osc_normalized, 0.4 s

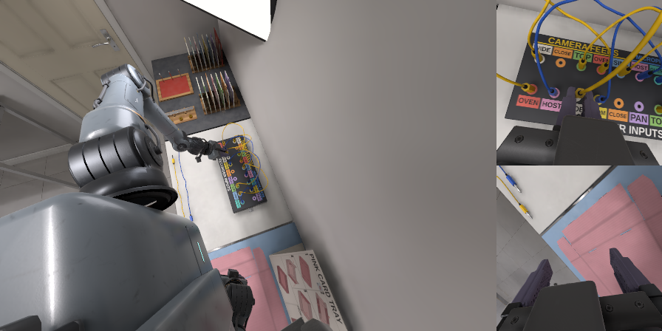R 39 -54 228, -22 17 -96, 78 -57 -28, 94. L 254 496 118, 61 -8 -79, -13 -99 -1, 15. Head 64 68. Camera 185 51 994, 16 34 -93, 90 -44 0

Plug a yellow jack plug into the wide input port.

[0.000, 0.000, 0.000, 0.000, 0.000, 0.000, -1.00, -0.006, 0.000, -0.056, 0.000, 0.000, 0.000, 1.00, 0.000, 0.000]
